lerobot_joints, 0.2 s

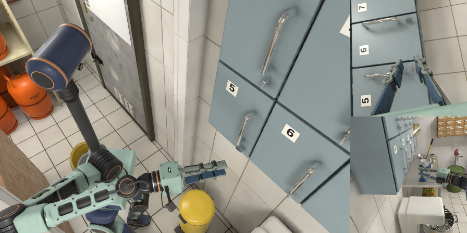R joints -56 -69 -52 141 -118 9 -26, 459 -75 1430, 95 30 3, 7 -10 -99, 30. Torso joints 442. Camera 365 -442 2151, -7 61 -79, 99 11 0
{"j1.pos": -56.0, "j2.pos": -68.6, "j3.pos": -51.7, "j4.pos": 140.5, "j5.pos": -118.5, "j6.pos": 9.2, "j7.pos": -25.8, "grip.pos": 22, "t1.pos": 442.0}

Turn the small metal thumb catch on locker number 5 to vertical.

{"j1.pos": -53.1, "j2.pos": -61.8, "j3.pos": -59.2, "j4.pos": 136.1, "j5.pos": -116.4, "j6.pos": -10.4, "j7.pos": -27.4, "grip.pos": 22, "t1.pos": 442.1}
